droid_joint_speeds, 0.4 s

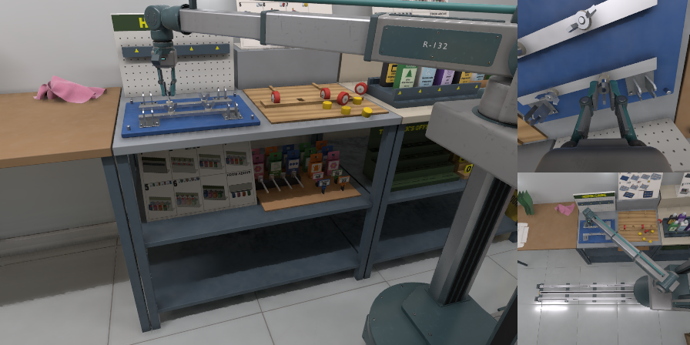R joints 44 91 250 250 0 -91 -120, 745 -663 878, 0 0 -100, 97 -24 0, 17. Torso joints 605. Base. Camera 744 518 1202, -23 -84 -49, -97 25 1

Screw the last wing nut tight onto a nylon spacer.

[0.00, -0.01, 0.002, 0.002, 0.00, 0.01, 0.00, 1.00, 0.000, 0.000, 0.000, 0.000]
